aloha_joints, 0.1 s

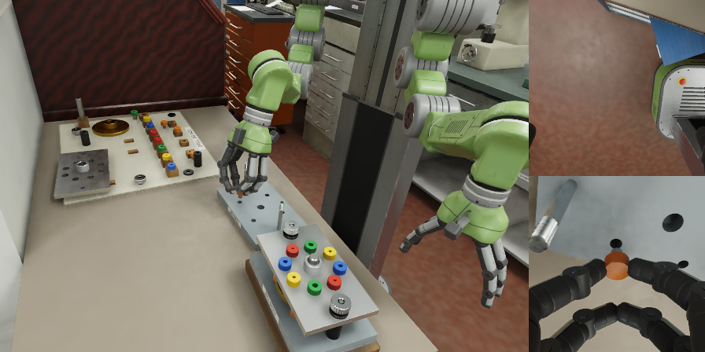R joints -35 -10 63 62 132 118 72, 515 59 66, 35 6 -93, -19 98 0, 13, tips 18 -14 146, 18 15 146, -18 6 143, -18 -5 143. L joints 44 -24 81 58 115 154 161, 358 467 72, 0 0 -100, 0 -100 0, 126, tips 18 74 147, 18 -74 147, -18 -74 147, -18 74 147. Torso joints 737. Base. Camera 914 590 520, -57 -63 -53, -77 64 7
[0.772, -0.411, 1.413, 1.004, 2.007, 2.684, 2.806, 1.00, 0.018, 0.074, 0.147, 0.018, -0.074, 0.147, -0.018, -0.074, 0.147, -0.018, 0.074, 0.147, -0.607, -0.168, 1.099, 1.074, 2.302, 2.051, 1.261, 0.11, 0.018, -0.014, 0.146, 0.018, 0.015, 0.146, -0.018, 0.006, 0.143, -0.018, -0.005, 0.143, 0.737, 0.000, 0.000, 0.000]

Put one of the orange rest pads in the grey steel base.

[0.772, -0.412, 1.413, 1.004, 2.007, 2.684, 2.806, 1.00, 0.018, 0.074, 0.147, 0.018, -0.074, 0.147, -0.018, -0.074, 0.147, -0.018, 0.074, 0.147, -0.608, -0.170, 1.091, 1.078, 2.307, 2.040, 1.267, 0.00, 0.018, 0.000, 0.139, 0.018, -0.008, 0.135, -0.018, -0.007, 0.136, -0.018, 0.007, 0.136, 0.737, 0.000, 0.000, 0.000]
